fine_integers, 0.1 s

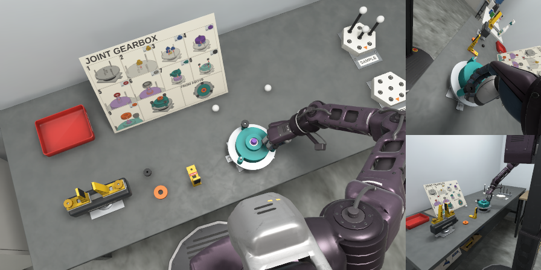R 369 -246 103, 0 -1 -100, 12 99 -1, 18, tips 12 23 104, 21 53 105, 5 54 105, -8 34 49, -18 33 44. Base. Camera 101 61 1207, 31 -9 -95, -28 -96 0
36851,-24552,10311,-1939,-31325,140,1824,1172,2292,10416,2062,5348,10514,532,5403,10520,-803,3382,4920,-1776,3310,4397,0,0,0

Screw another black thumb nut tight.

36910,-24533,10310,-10087,-29805,56,323,1449,4039,9836,1846,4440,10246,452,4636,10196,-803,3483,4735,-1774,3411,4312,8,-5,-3
